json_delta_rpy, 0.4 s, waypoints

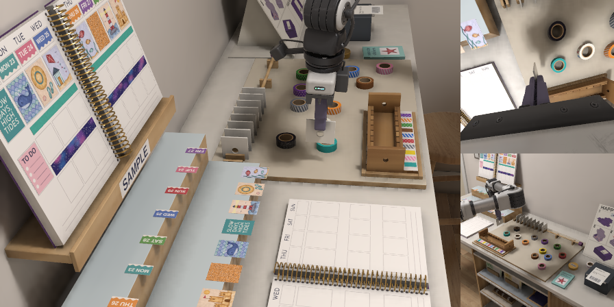R 672 188 110, 5 -7 -100, 14 -99 7, 2. Camera 442 1105 647, 35 -77 -53, -93 -37 -8

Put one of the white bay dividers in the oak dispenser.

{"arm": {"position": {"x": -102.9, "y": -23.5, "z": 1.8}, "rotation": {"roll": -1.0, "pitch": -0.4, "yaw": 0.0}, "grip": 0.00}}
